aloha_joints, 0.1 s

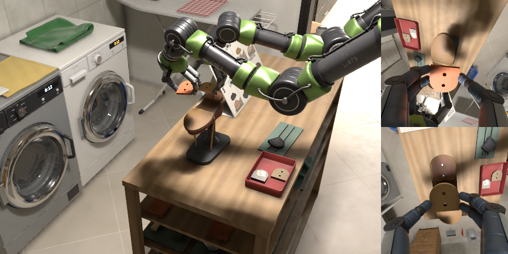R joints -26 37 69 -17 -69 -154, 689 45 282, 0 0 -100, -100 -1 0, 51, tips 0 -34 145, 12 35 147, -12 35 147. L joints 1 37 75 13 -80 -164, 710 158 321, -14 -37 -92, 97 11 -20, 50, tips 0 33 146, 12 -33 147, -12 -34 147. Torso joints 845. Base. Camera 70 1201 1019, 42 -71 -57, -86 -51 -1
[0.018, 0.648, 1.302, 0.226, -1.397, -2.864, 0.39, 0.000, 0.033, 0.146, 0.012, -0.033, 0.147, -0.012, -0.034, 0.147, -0.458, 0.644, 1.203, -0.297, -1.212, -2.683, 0.41, 0.000, -0.034, 0.145, 0.012, 0.035, 0.147, -0.012, 0.035, 0.147, 0.845, 0.000, 0.000, 0.000]

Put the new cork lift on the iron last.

[0.017, 0.648, 1.303, 0.226, -1.397, -2.863, 0.27, 0.000, 0.022, 0.144, 0.012, -0.024, 0.145, -0.012, -0.025, 0.145, -0.433, 0.620, 1.234, -0.281, -1.211, -2.708, 0.29, 0.000, -0.023, 0.143, 0.012, 0.026, 0.145, -0.012, 0.026, 0.146, 0.845, 0.000, 0.000, 0.000]
